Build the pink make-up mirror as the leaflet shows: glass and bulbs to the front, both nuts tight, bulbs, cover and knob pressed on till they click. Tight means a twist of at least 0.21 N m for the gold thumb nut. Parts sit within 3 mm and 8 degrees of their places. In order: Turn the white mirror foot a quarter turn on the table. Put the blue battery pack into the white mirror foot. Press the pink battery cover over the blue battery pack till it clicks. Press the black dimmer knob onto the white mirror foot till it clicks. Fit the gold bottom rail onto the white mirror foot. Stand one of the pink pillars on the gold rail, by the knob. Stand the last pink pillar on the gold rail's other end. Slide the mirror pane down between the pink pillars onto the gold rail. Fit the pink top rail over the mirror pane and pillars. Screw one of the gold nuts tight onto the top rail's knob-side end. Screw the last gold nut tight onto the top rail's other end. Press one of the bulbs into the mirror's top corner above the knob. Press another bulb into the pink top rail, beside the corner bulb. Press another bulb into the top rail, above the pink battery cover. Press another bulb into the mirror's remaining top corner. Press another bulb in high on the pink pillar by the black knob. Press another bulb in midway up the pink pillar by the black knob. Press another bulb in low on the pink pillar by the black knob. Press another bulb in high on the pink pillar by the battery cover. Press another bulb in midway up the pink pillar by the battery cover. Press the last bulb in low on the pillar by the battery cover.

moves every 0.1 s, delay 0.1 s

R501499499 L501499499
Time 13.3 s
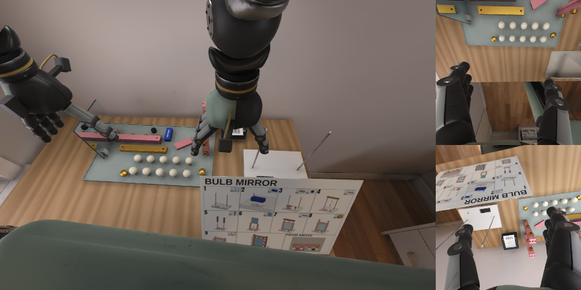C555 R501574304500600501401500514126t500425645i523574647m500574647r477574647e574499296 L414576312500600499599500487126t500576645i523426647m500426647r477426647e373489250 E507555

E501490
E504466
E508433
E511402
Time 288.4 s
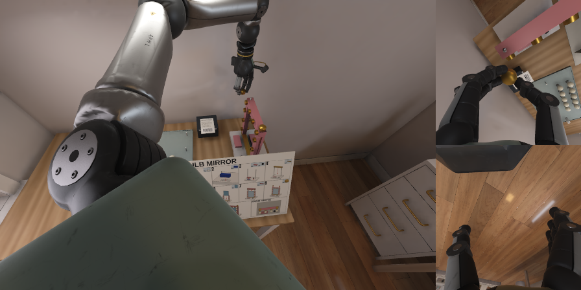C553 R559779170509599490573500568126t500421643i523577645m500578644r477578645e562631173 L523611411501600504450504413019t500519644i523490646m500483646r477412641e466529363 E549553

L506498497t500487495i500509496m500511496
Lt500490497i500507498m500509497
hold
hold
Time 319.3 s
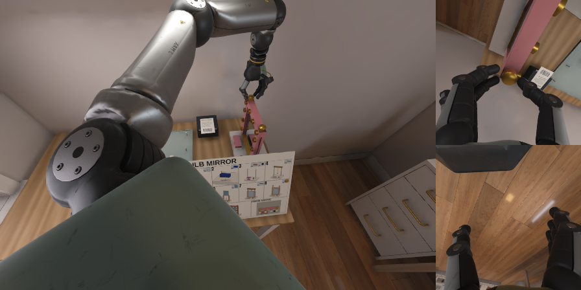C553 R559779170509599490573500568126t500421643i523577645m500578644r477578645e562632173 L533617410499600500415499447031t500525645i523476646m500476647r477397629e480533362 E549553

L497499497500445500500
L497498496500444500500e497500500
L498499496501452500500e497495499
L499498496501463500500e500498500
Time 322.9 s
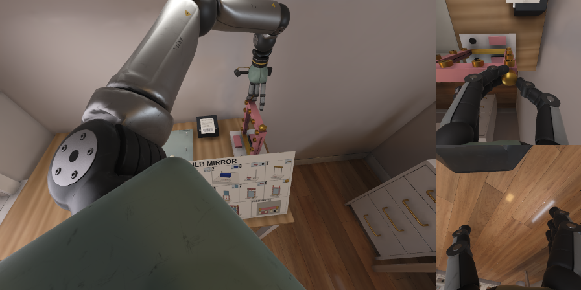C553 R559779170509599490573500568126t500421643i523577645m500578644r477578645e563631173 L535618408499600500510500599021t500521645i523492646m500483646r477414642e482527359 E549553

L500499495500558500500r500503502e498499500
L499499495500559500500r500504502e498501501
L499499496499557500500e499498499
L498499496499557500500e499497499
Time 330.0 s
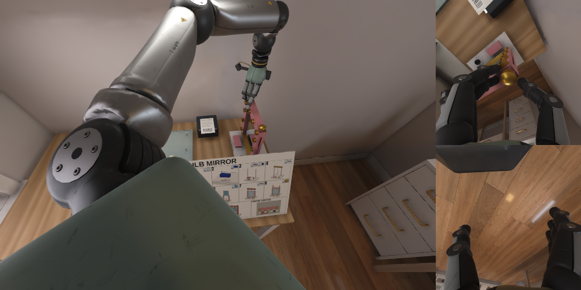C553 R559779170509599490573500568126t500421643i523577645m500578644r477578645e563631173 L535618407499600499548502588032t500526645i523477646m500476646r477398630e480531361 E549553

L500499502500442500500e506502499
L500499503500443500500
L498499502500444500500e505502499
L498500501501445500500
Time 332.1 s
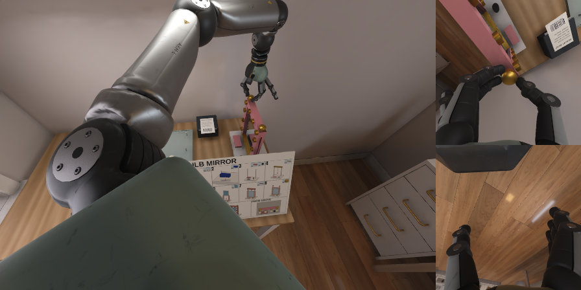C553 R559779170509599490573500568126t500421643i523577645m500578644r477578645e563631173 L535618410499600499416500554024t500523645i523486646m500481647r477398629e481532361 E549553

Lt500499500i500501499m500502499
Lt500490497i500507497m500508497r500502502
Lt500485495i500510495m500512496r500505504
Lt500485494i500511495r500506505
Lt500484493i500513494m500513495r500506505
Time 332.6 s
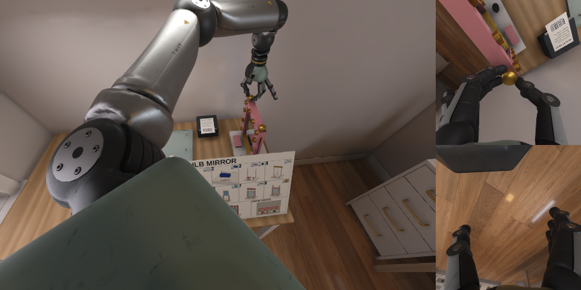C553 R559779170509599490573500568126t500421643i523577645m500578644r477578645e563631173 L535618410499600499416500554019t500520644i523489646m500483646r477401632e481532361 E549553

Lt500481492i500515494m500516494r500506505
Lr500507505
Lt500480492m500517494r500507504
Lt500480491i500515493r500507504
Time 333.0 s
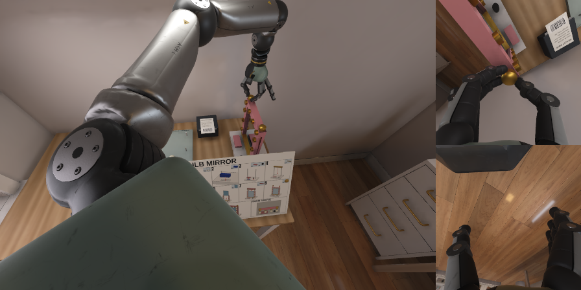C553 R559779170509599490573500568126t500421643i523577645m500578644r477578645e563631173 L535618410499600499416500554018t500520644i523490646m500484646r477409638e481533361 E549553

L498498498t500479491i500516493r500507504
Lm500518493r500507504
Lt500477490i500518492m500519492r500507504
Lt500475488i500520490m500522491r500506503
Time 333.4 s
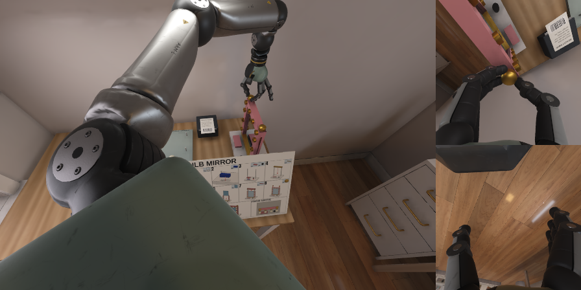C553 R559779170509599490573500568126t500421643i523577645m500578644r477578645e563631173 L534618410499600499416500554018t500519644i523490646m500483646r477417643e481532361 E549553

Lt500474487i500521490m500523490
L499498497500511500500
L500498496500532500500
L499498496500535500500
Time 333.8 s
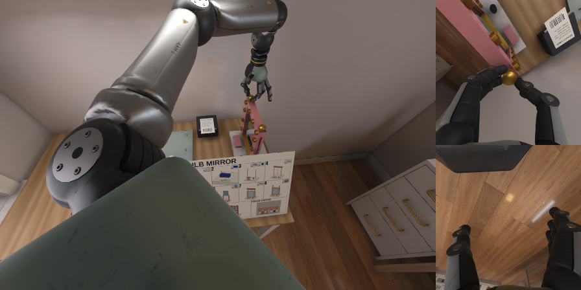C553 R559778170509599490573500568126t500421643i523577645m500578644r477578645e563631173 L534618409500600499424500565017t500519644i523490646m500484646r477422645e481532361 E549553

L498498496500519500500
L498498497
hold
hold
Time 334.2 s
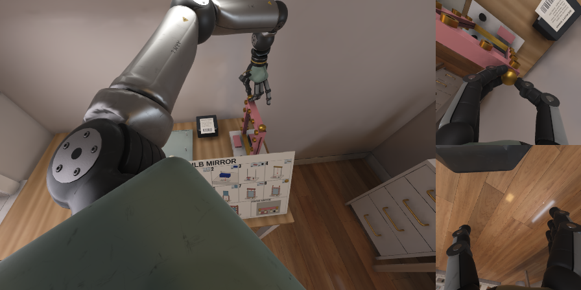C553 R559778170509599490573500568126t500421643i523577645m500578644r477578645e562631173 L535618409500600499442501582017t500519644i523490646m500484646r477422645e480531361 E549553

L498498496501521500500
L498498495501539500500
L497498496500529501500
L497498497500511501500
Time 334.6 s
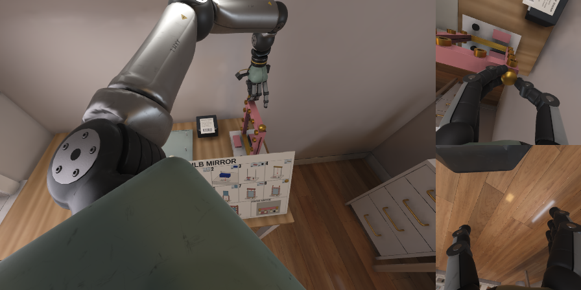C553 R559778170509599490573500568126t500421643i523577645m500578644r477578645e562631173 L535618408500600499473501596018t500519644i523490646m500484646r477422645e480529360 E549553

hold
hold
L496498497500512500500e502495498
L496498497500522500500
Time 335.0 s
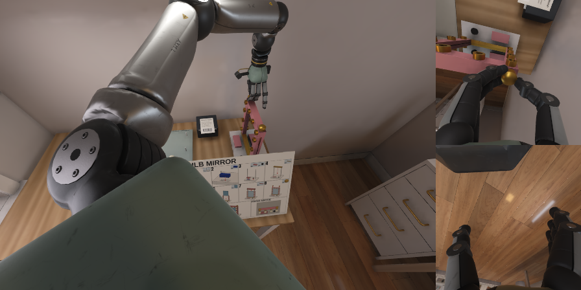C553 R559778170509599490573500568126t500421643i523577645m500578644r477578645e562631173 L535618408500600499479501598017t500519644i523490646m500484646r477422645e480529360 E549553

L496498497501516500500
hold
L496498498500501501500
hold
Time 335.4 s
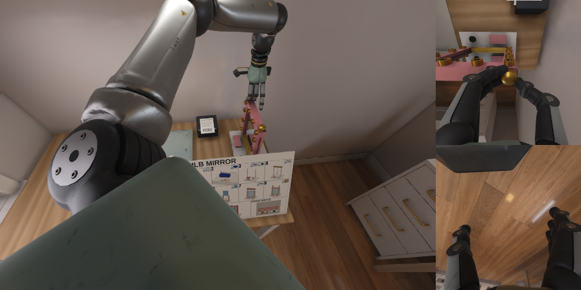C553 R558778170509599490573500568126t500421643i523577645m500578644r477578645e562631173 L535618408500600499497501600018t500519644i523490646m500484646r477422645e479527360 E549553

hold
L496498498500512500500
L495498498500522500500e501501500
L495498498501516500500e501504502
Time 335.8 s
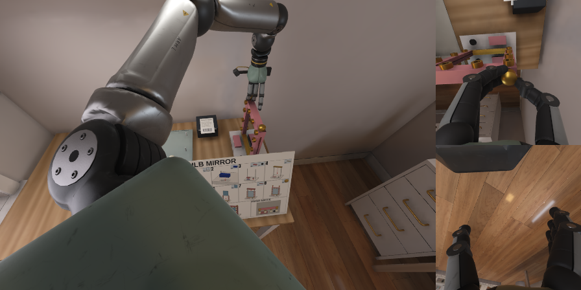C553 R558779170509599490573500568126t500421643i523577645m500578644r477578645e562631173 L535618408500600499509501600018t500519644i523490646m500484646r477422645e480527360 E549553

Le501502501
hold
L496498499500501501500
hold
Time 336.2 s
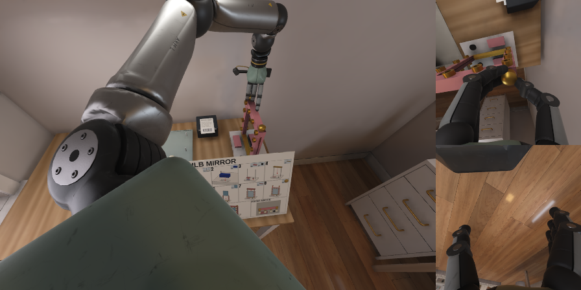C553 R558779170509599490573500568126t500421643i523577645m500578644r477578645e562631173 L535618408500600499518501598018t500519644i523490646m500484646r477422645e479527360 E549553

hold
L495498499501522500500
L495498498501539500500e500499500
L495498499501529500500
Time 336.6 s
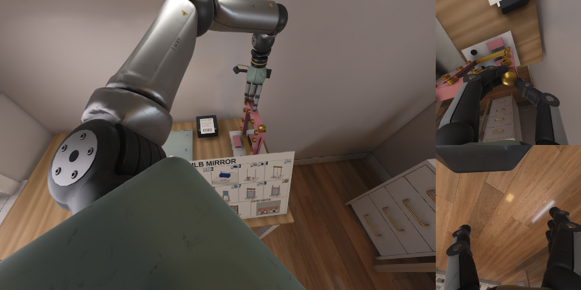C553 R558779170509599490573500568126t500421643i523577645m500578644r477578645e562631173 L534618407499600499539501592018t500519644i523490646m500484646r477422645e480527360 E549553

hold
hold
hold
L496498501500513500500
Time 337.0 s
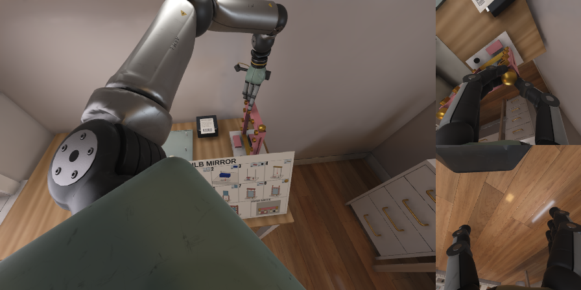C553 R559779170509599490573500568126t500421643i523577645m500578644r477578645e562632173 L534618407500600499553501585018t500519644i523490646m500484646r477422645e479527360 E549553

L495498500500522500500
L495498501501517500500
L496498501
hold
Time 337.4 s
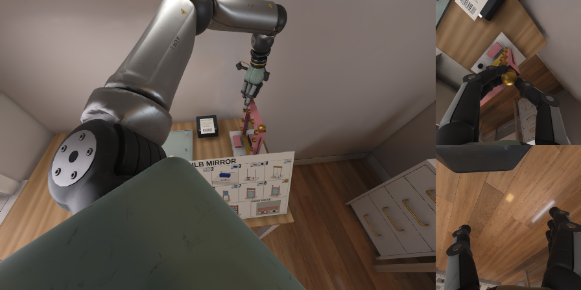C553 R559779170509599490573500568126t500421643i523577645m500578644r477578645e562632173 L534618407500600499570501572018t500519644i523490646m500483646r477422645e479526360 E549553

hold
L496498501501512500500e502504501
L496498501501522500500e501505501
L496498501500517500500e502505501
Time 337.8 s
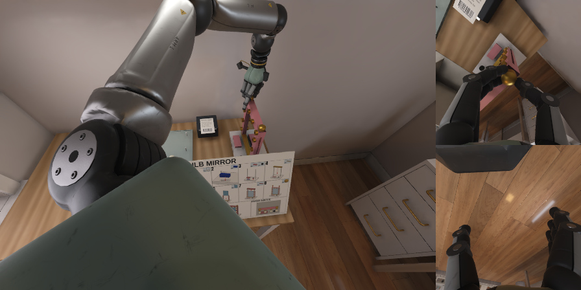C553 R559779170509599490573500568126t500421643i523577645m500578644r477578645e562631173 L534618407499600499577501564018t500519644i523490646m500483646r477422645e479526360 E549553

L497498500500507500500i500515492m500525488e503502500
hold
hold
L497498500501513500500
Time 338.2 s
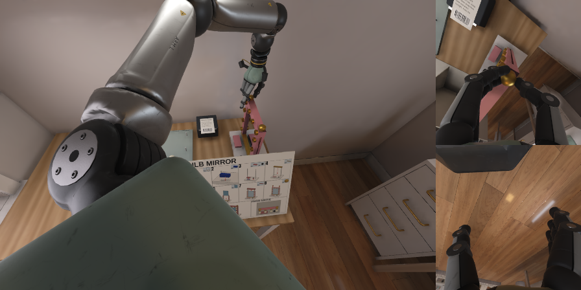C553 R559779170509599490573500568126t500421643i523577645m500578644r477578645e562631173 L534618407499600499583501556019t500519644i523494645m500482647r477422645e479527360 E549553

L497498499501523500500i500513494m500526488
L497498499501517500500
L497498500500507500500
hold
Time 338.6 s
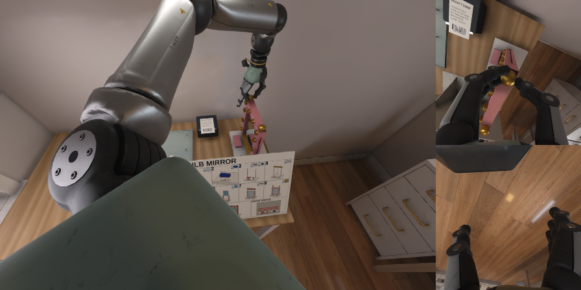C553 R559779170509599490573500568126t500421643i523577645m500578644r477578645e562631173 L533618407499600499593501538019t500519644i523493645m500482647r477422645e479526360 E549553

hold
Lt500477489i500510495m500521490r500501500
Lt500486495i500503499m500516495
Lt500508506i500487505m500494503r500502501
Lt500537506i500460507m500462504r500503501
Lt500547502i500437500m500454502
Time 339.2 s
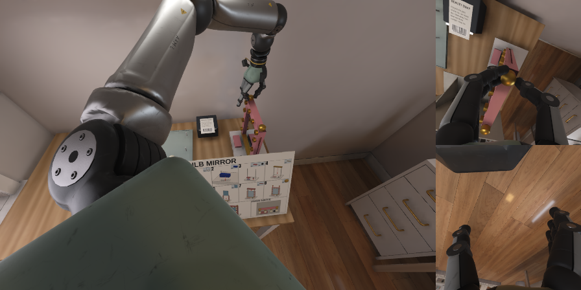C553 R559779170509599490573500568126t500421643i523577645m500578644r477578645e562631173 L533618407499600499593501537027t500523647i523486648m500478649r477423645e479526360 E549553

Lt500543497m500463498r500502501
Lt500528495m500478496
Li500488497m500486496
L500499498t500509497
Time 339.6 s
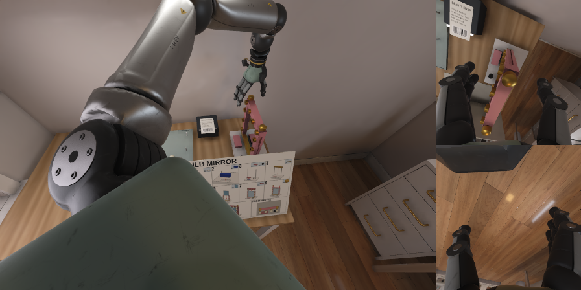C553 R559779170509599490573500568126t500421643i523577645m500578644r477578645e563631173 L533618407499600499593501537114t500567648i523431648m500435649r477425646e479526360 E549553

L500497498t500503498i500501499m500498498r500502500
L500487498t500498499i500507500m500504499r500506500
L498476498500499499500t500494499i500509500m500508500r500508500
L483473496501495496500t500491499i500510500m500509500r500510500
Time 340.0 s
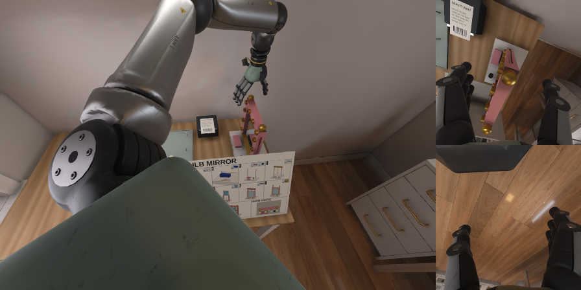C553 R559779170509599490573500568126t500421643i523577645m500578644r477578645e563631173 L533616407499600499593501536124t500572646i523430647m500430647r477429647e479525359 E549553

L464478494501491492500t500490500i500510500m500510500r500510500
L447488491500489489500t500491500i500510500m500510500r500510500
L438499487500488488500t500493500i500510500m500511500r500510500
L437507482499489488500t500494500i500511500m500511500r500511500
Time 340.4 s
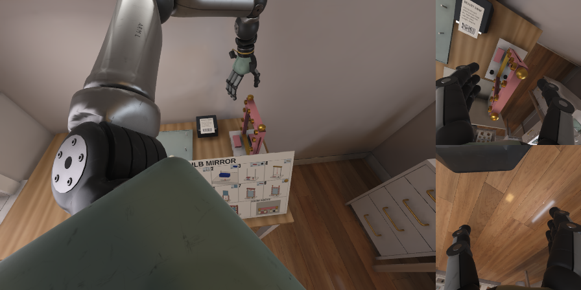C553 R559779170509599490573500568126t500421643i523577645m500578644r477578645e562631173 L520607405510600500588491547101t500562646i523443647m500442647r477441647e453522362 E549553

L441510479498489489500t500494500i500511500m500511500r500511500
L443514477498490491500t500493500i500511500m500511500r500511500
L448516476498492492500t500491499i500511500m500511500r500511500
L456516477498493493500t500491499i500511500m500511500r500512500
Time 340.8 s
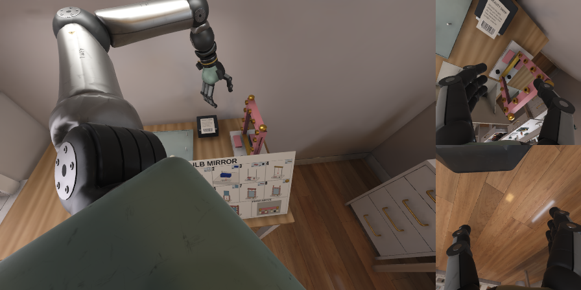C553 R559778170509599490573500568126t500421643i523577645m500578644r477578645e563631173 L495612398526597502577478560081t500555646i523456647m500456647r477455647e416541355 E549553

Re499500500 L463514481498494495500t500490500i500511500m500512500r500512500e466533472
L466513483497495496500t500490500i500505500m500505500r500505500e471518473
L459517479497495496500t500490500i500505500m500505500r500505500e466514464
L451521475497494495500t500490500r500504500e462512454
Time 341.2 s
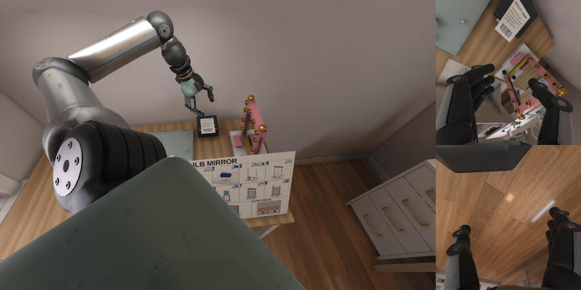C553 R559779170509599490573500568126t500421643i523577645m500578644r477578645e563631173 L478618390535594501569474568058t500544645i523468647m500468647r477467647e399558342 E549553

L448523472497494495500t500489500e463500450
L448524471496495495500t500496499i500504499m500504499r500504499e467488449
L450525472496495496500t500488497i500508498m500508498r500508498e474480453
L450526472496495497500t500498500i500500499m500500499r500499500e479482458
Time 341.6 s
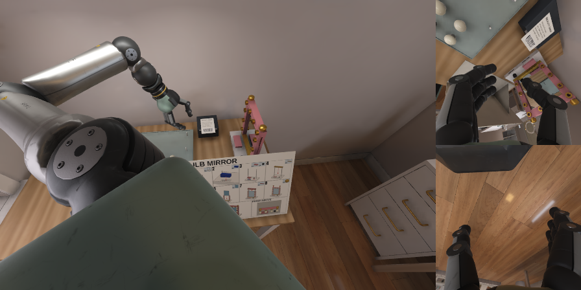C553 R560779170509599490573500568126t500421643i523577645m500578644r477578645e563632173 L457629379542591500561473575045t500534645i523471647m500471647r477471647e383559321 E549553

L449527472495496498500t500495500i500500499m500501500r500501500e485490464
L451527473495496498500t500501501i500496501m500496501r500496501e490498468
L451528473494496498500e493498475
L450529473494496499500e495499480
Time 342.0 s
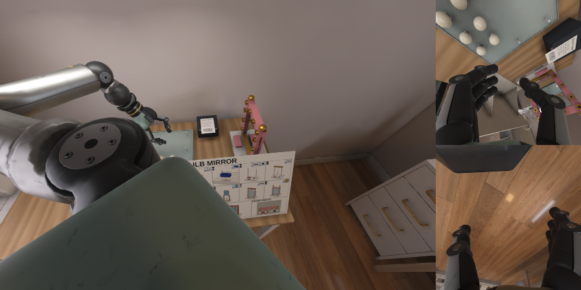C553 R559779171509599490573500568126t500421643i523577645m500578644r477578645e563631173 L435640368546589496554476581038t500529644i523473646m500473646r477473646e375554305 E549553

L450529474494497500500r500499500e496499488
L451528475493498501500e500497497
L449528476492498503500e501497505
L448528479492498503500
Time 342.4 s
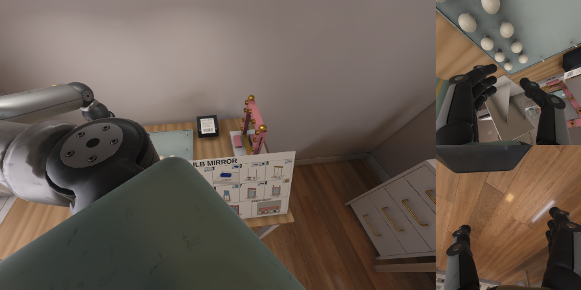C553 R560779171509599490573500568126t500421643i523577645m500578644r477578645e563632174 L413653357547588490550483585041t500530645i523471647m500471647r477471647e374553300 E549553

L450525482492498504500
L453522485492498505500
L462517490493499505500
L472511494494500504500
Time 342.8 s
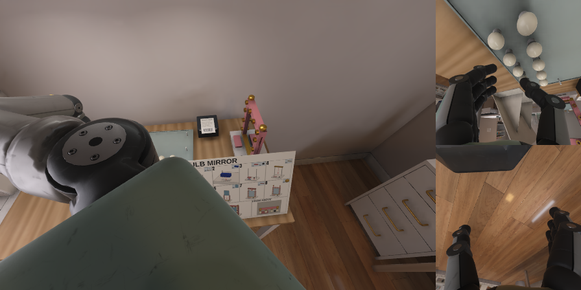C553 R560778171509599490573500568126t500421643i523577645m500578644r477578645e564631173 L391665350543588480547497588041t500530645i523471647m500471647r477471647e376552307 E549553

L485505497
L495502498
L500500499500500501500
L501499499
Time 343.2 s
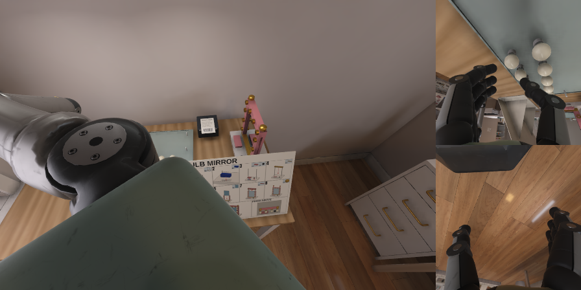C553 R560778170509599490573500568126t500421643i523577645m500578644r477578645e564631173 L382668348540588476547503588041t500530645i523471647m500471647r477471647e378553313 E549553

hold
hold
hold
L502500500
hold
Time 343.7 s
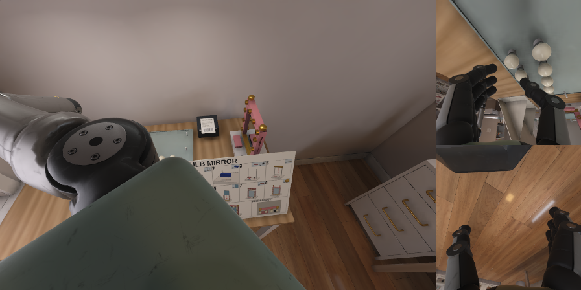C553 R560778170509599490573500568126t500421643i523577645m500578644r477578645e564631173 L383668348540589475547503588041t500530645i523471647m500471647r477471647e378553313 E549553

L502500500
Le500504499
hold
L500500499
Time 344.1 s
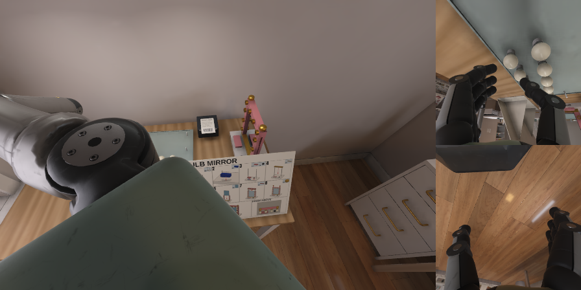C553 R560779170509599490573500568126t500421643i523577645m500578644r477578645e563632173 L383669348539589476547503588041t500530645i523471647m500471647r477471647e378554313 E549553

L502510500
L504520502499500500500
L503522502
L501520501
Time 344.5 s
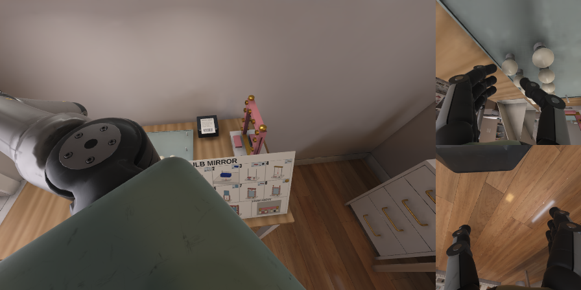C553 R560779171509599490573500568126t500421643i523577645m500578644r477578645e563632174 L384675349540588475547504588041t500530645i523471647m500471647r477471647e380558316 E549553

L500511499
L500503499
hold
hold
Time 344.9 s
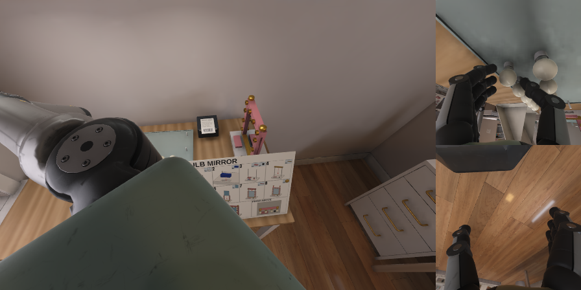C553 R560779170509599490573500568126t500421643i523577645m500578644r477578645e563632174 L384679349540588475547504588041t500530645i523471647m500471647r477471647e381561318 E549553

Lt500499500i500501500m500501500r500501500
Lt500495500i500505500m500505500r500505500
hold
Lt500495500i500505500m500505500r500505500
Lt500495500i500505500m500505500r500505500
